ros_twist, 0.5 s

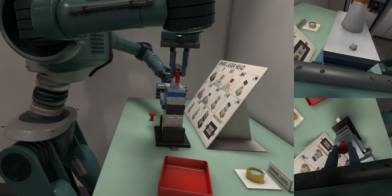R 377 -45 236, 1 0 -100, -93 36 0, 24. L 376 -5 117, 0 -94 -33, -100 0 0, 56. Base. Camera 276 -717 304, 1 97 -22, 100 0 5

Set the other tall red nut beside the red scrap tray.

right_twist: {linear: {x: -0.115, y: -0.145, z: 0.015}, angular: {x: 0.01, y: 0.00, z: -0.59}}
right_gripper: {position: 0.015}
left_twist: {linear: {x: 0.000, y: 0.000, z: 0.012}, angular: {x: 0.00, y: 0.00, z: 0.00}}
left_gripper: {position: 0.040}
cmd_vel: {linear: {x: 0.000, y: 0.000}, angular: {z: 0.000}}
